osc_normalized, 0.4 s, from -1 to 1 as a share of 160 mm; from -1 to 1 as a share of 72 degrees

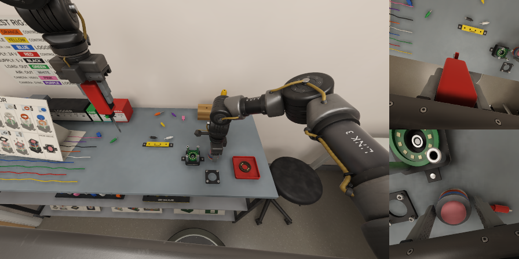R 519 -61 886, 0 0 -100, 100 6 0, 69. L 460 310 1246, -1 0 -100, 4 -100 0, 42. Base. Camera 128 6 1521, 64 5 -76, 7 -100 0

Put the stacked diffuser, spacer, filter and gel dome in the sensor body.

[-0.002, 0.001, -0.051, 0.000, 0.000, 0.000, -0.26, 0.000, 0.000, 0.000, 0.000, 0.000, 0.000, 0.42, 0.000, 0.000, 0.000]
